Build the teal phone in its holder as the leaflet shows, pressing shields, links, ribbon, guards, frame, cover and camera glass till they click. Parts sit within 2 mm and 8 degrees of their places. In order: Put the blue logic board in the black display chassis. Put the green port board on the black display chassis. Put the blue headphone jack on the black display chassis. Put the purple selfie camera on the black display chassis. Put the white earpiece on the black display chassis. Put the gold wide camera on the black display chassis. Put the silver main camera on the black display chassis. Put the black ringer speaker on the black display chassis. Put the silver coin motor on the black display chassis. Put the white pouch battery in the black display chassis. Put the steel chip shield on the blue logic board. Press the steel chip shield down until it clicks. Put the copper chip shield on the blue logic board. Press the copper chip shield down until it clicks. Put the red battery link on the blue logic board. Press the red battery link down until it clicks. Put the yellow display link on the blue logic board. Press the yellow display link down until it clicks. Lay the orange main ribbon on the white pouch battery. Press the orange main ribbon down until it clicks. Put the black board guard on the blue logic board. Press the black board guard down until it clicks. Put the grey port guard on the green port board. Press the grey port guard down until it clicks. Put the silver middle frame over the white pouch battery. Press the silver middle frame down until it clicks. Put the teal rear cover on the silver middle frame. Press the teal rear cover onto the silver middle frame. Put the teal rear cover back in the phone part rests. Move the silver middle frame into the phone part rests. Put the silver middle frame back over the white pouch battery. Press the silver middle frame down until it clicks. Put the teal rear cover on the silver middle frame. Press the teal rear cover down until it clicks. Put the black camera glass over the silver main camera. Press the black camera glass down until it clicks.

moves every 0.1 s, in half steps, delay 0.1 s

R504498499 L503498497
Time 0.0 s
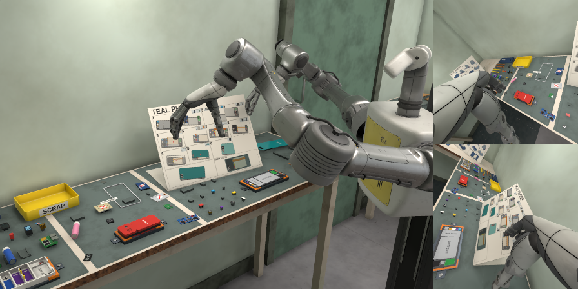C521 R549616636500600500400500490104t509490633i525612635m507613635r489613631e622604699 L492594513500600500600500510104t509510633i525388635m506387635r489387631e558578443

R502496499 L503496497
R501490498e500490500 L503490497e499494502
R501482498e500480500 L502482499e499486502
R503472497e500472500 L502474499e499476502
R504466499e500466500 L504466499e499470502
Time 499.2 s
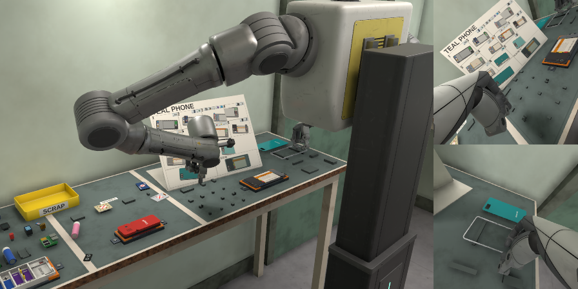C521 R592663663495595470447523581005t517535623i519567624m507547580r489543571e667548632 L490648550500600500526500403000t523452587i519448635m506453580r489457572e441570461

R500472494520490498500e519498488
R498472494523490499500e519498488
R498472494523490499500
R500476492522490497500
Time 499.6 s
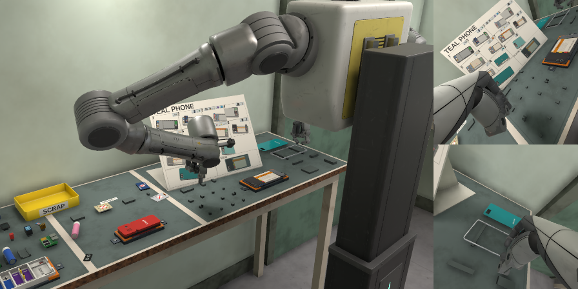C521 R592658663498599485441511580005t517535623i519567624m507547580r489543571e672548629 L490648549500600500526500403000t523452587i519448635m506453580r489457572e441570461

R500474494522490497500
R498474494523490499500
R501482496516492499500
R501492496
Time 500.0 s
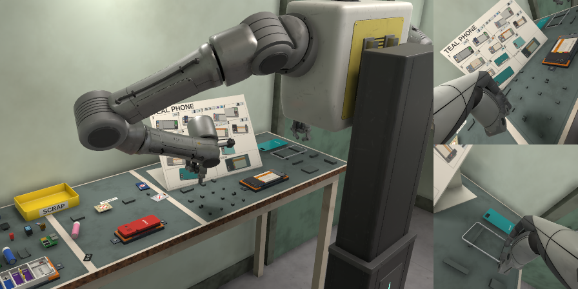C521 R592653663500600499436500577005t517535623i519567624m507547580r489543571e675548626 L490648549500600500526500403000t523452587i519448635m506453580r489457572e441570461

hold
hold
hold
Rt499494505i499509507m499501509
Rt496480512i499524512m499510531
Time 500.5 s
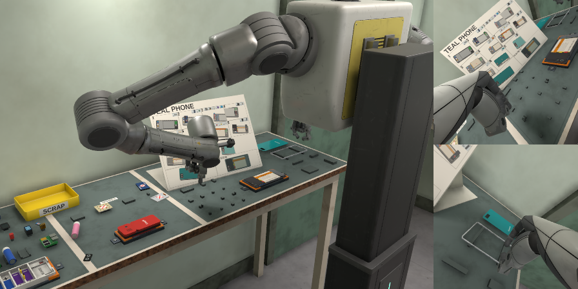C521 R592653663500600500436500577006t517535623i518567624m507547580r489543571e675548626 L490648550500600500526500403000t523452587i519448635m506453580r489457572e441570461

Rt493464511i503537510m498539549
Rt493463505i505531504m500555543
Ri507520499m501553524
Rt498487498i505509499m501532506
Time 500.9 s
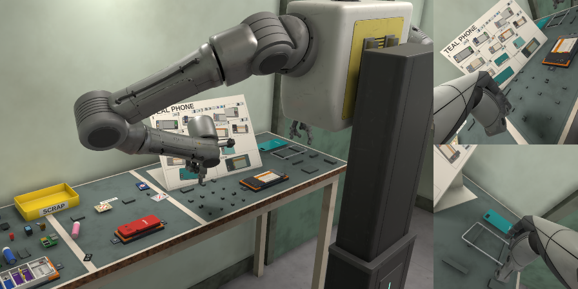C521 R592653663500600500436500577084t510498635i522607636m505590633r489543571e675548626 L490648549500600500526500403000t523452587i519448635m506453580r489457572e441570461

Ri503504499m501515501
hold
R499498498500498500500t501504500i500498500m501496499
R499498496500490500500t501508500i500494500m500491499
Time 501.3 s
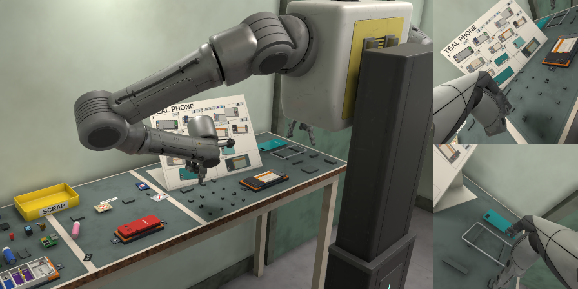C521 R592653663500600500436500576104t509490633i525612635m506612636r489543571e675548626 L490648550500600500526500403000t523452587i519448635m506453580r489457572e441570461

R497498497500480500500t502510500i500491500m500489499
R495498497502470499500t502510500i500491500m500490500
R495500497500464500500t502510500i500490500m500490500
R495500497500460500500t501506500i500490500m500495500
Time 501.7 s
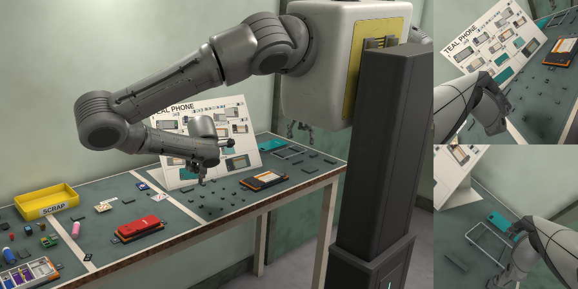C521 R591653663500600500424500565081t511502633i525601635m507599635r489543571e675547627 L490648549500600500526500403000t523452587i519448635m506453580r489457572e441570461

R495500497500460500500t501506500i500495500m500495500
R493498498500460500500t501505500i500495500m500496500
R493498498500460500500t501513500i500495500m500494500r500500499
R493498498500462500500t500501500i500499500m500500501r500501500
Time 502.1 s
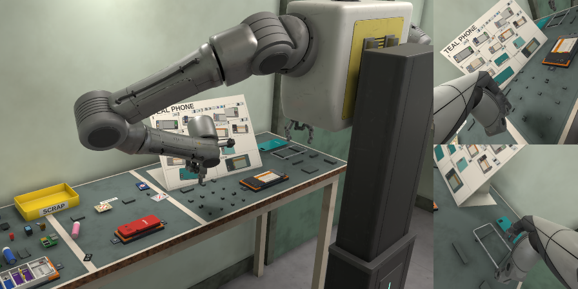C521 R590654663500600500409500541066t512510633i525593635m507592635r489543571e672545629 L490648550500600500526500403000t523452587i519448635m506453580r489457572e441570461

R495500497500462500500t500499500i500499500m500499500r500501500
R495498497498460499500r500500501
R493498498498460499500m500499500
R493498498500462500500
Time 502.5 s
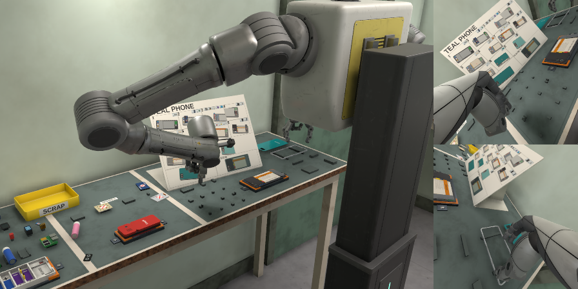C521 R588654663501600500401501510063t512511634i525591635m507591635r489544572e667543633 L490648550500600500526500403000t523452587i519448635m506453580r489457572e441570461

R493500496500462500500
R495498497500460500500
R495498497499460498500r500500499
R495500497499460498500
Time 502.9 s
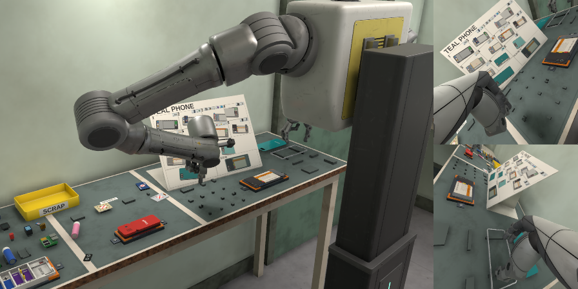C521 R587654663501600501401501485063t512511634i525591635m507591635r489543572e662544636 L490648550500600500526500403000t523452587i519448635m506453580r489457572e441570461

R493498498500462500500
R493498496498460501500
R493498496498460501500
R493500498499460498500
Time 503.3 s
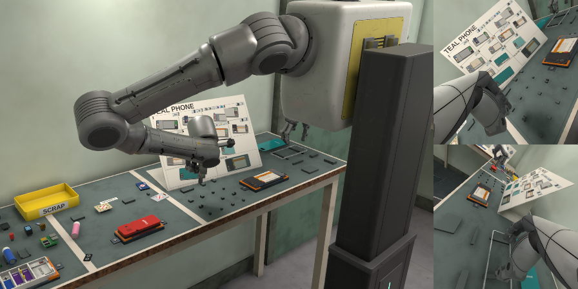C521 R586654663500600500409500458063t512511634i525591635m507591635r489543571e655545639 L490648550500600500526500403000t523452587i519448635m506453580r489457572e441570461

R493500498499462498500
R493498498499462498500
R493498498500462500500
R493498498500460500500
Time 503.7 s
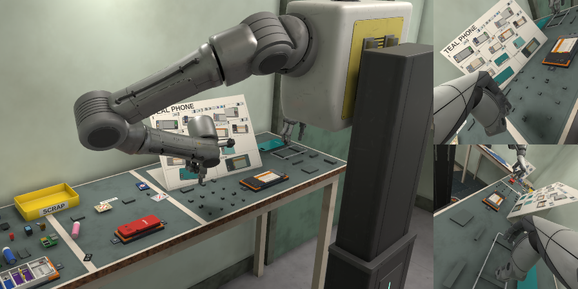C521 R585655663501600500424501435063t512511634i525591635m507591635r489543571e648547641 L490648550500600500526500403000t523452587i519448635m506453580r489457572e441570461

R493500498499460498500
R493498496499460498500
R493498496500462500500
R493498498500462500500
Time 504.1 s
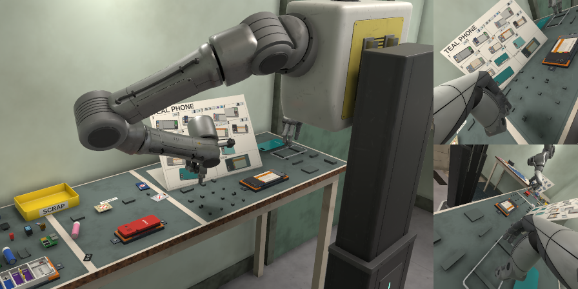C521 R583655663501600500446500416063t512511634i525591635m507591635r489543571e640549643 L490648550500600500526500403000t523452587i519448635m506453580r489457572e441570461

R495500497499460498500
R493498498499460498500
R493498496500460500500
R493500498500460500500
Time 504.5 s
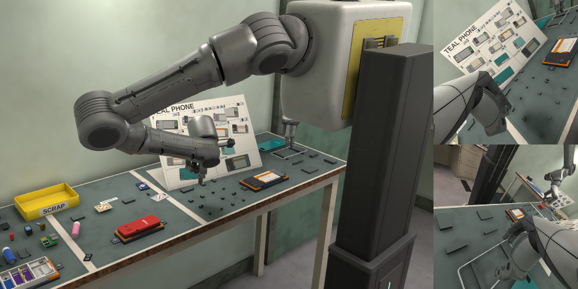C521 R581655663500600500475500403063t512511634i525591635m507591635r489543571e632551645 L490648550500600500526500403000t523452587i519448635m506453580r489457572e441570461

R495500497499462498500
R493500496499462498500
R493498498500460500500
R495498497500460500500
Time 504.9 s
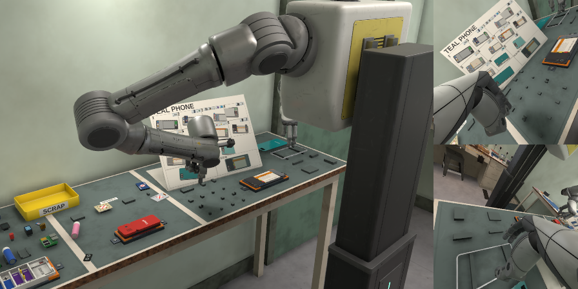C521 R580656663500600499503499400063t512511634i525591635m507591635r489543571e624552646 L490648549500600500526500403000t523452587i519448635m506453580r489457572e441570461

R493498498500460500500
R493498496500462500500
R493500498500462500500
R495498497499460498500
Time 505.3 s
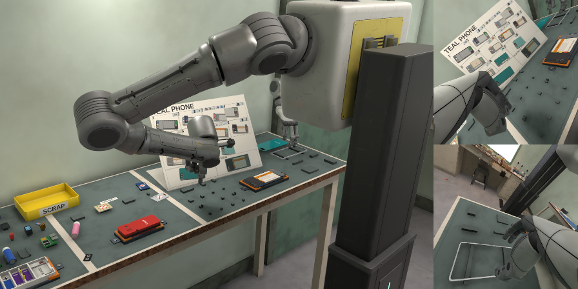C521 R579656663500600499528499404063t512511634i525591635m507591635r489543571e618552646 L490648549500600500526500403000t523452587i519448635m506453580r489457572e441570461

R495500497499460498500
R493498498500460500500
R495498497500464500500
R495498497500474500500
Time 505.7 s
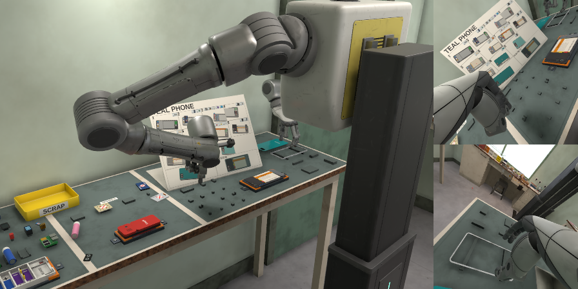C521 R578656663500600499554499416063t512511634i525591635m507591635r489543571e612551646 L490648549500600500526500403000t523452587i519448635m506453580r489457572e441570461

R497498497500482500500
R501498498500490500500
R501498498500494500500
hold
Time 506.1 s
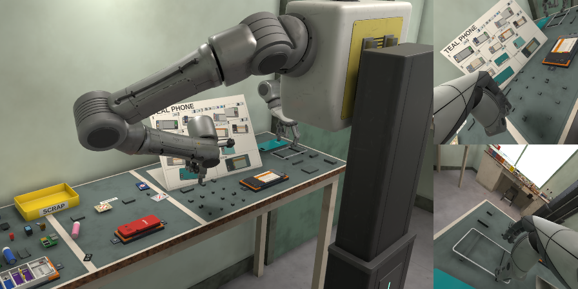C521 R577656663500600499563499423063t512511634i525591635m507591635r489543571e610550646 L490648549500600500526500403000t523452587i519448635m506453580r489457572e441570461

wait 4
L501498498
hold
hold
hold
R507508502501500498500
R514520506
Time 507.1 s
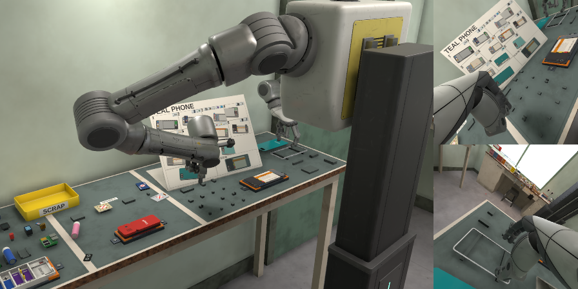C521 R577657663501600499564499423063t512511634i525591635m507591635r489543571e610551646 L490648549500600500526500403000t523452587i519448635m506453580r489457572e441570461

R522534510
R522540512
R517534509
R507524502
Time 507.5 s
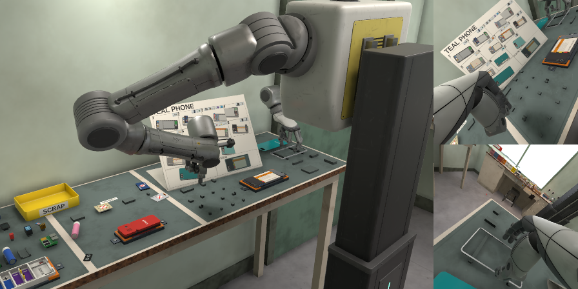C521 R582665666501600499564498423063t512511634i525591635m507591635r489543571e609557644 L490648549500600500526500403000t523452587i519448635m506453580r489457572e441570461

R501512498
R501506498
hold
Rt500500501
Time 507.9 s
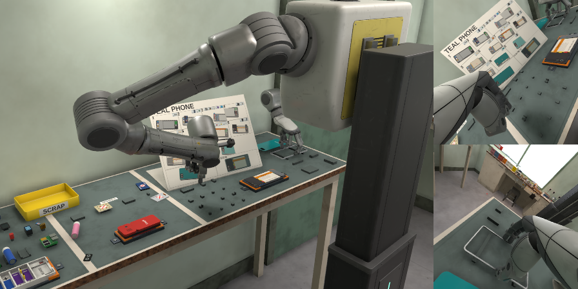C521 R582666666501600499564499423064t512511633i525591635m507591635r489543571e608559644 L490648549500600500526500403000t523452587i519448635m506453580r489457572e441570461

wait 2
Rt500502500i500498500
Rt501504500i500495500
hold
Rt501504500i500495500
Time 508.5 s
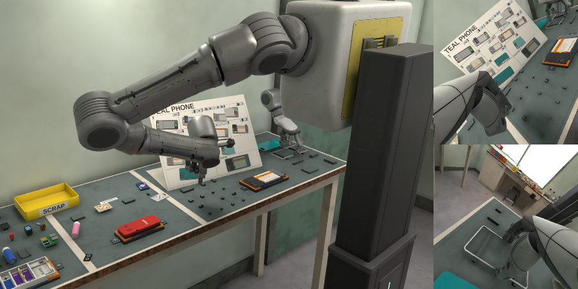C521 R582666666501600499564499423060t512513634i525587635m507591635r489543571e608559644 L490648549500600500526500403000t523452587i519448635m506453580r489457572e441570461

Rt501504500i500495500
Ri500495500
Rt501504500i500495500
Rt501504500i500499500
Rt501504500
Rt501504500
Rt501504500
Rt500500499i500499500
Rt500504500i500497500m500497500
Rt500509499i500495499m500495499r500500497
Rt501511499m500495499
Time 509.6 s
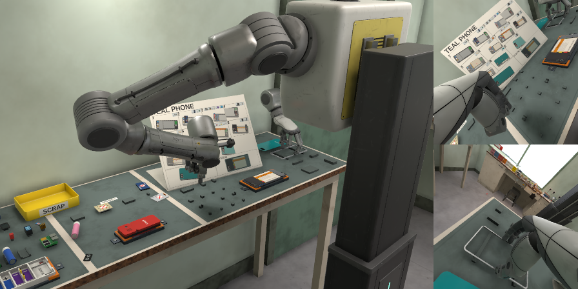C521 R582666666501600499564498423057t513515634i526586635m507589635r489543570e608559644 L490648549500600500526500403000t523452587i519448635m506453580r489457572e441570461

R501498498t501511499r500500497
R501494498t501511499r500500497
R501488498t501511499r500500497
R501480498500502500500t501510499r500500497
